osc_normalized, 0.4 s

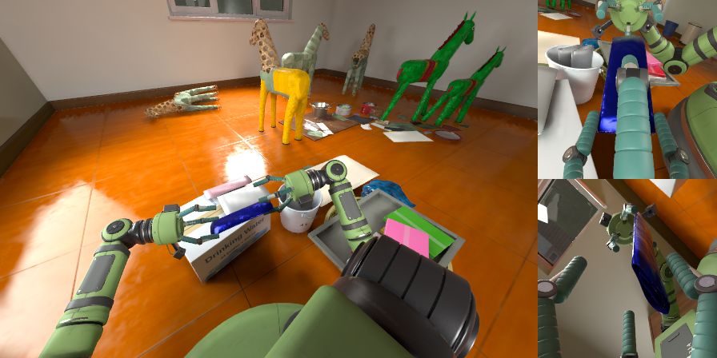R 392 -287 331, 43 88 -20, -30 -7 -95, 88. L 448 -167 288, -49 -87 -6, -65 32 69, 74. Head -43 39. Camera 112 -59 702, 56 -53 -63, -68 -73 0

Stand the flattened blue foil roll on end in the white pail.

[0.001, 0.002, -0.001, 0.000, 0.000, 0.000, -0.39, 0.000, 0.000, 0.000, 0.000, 0.000, 0.000, -0.39, 0.000, 0.000]
